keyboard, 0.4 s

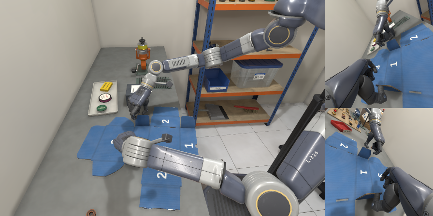R -102 549 637, -11 98 -17, -53 -21 -82, 24, tips 18 21 105, 16 76 108, 6 44 74, -10 40 66, -21 39 60. L -113 549 439, -9 98 18, 44 20 -87, 24, tips 17 -21 105, 16 -76 107, 6 -44 74, -10 -40 66, -22 -39 59. Base. Camera 616, 1 61 79, 100 -1 0

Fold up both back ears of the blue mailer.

R> a2 f14 s36 z4 thumb -1 -4 0 L> d1 f15 w36 z4 thumb -1 2 1
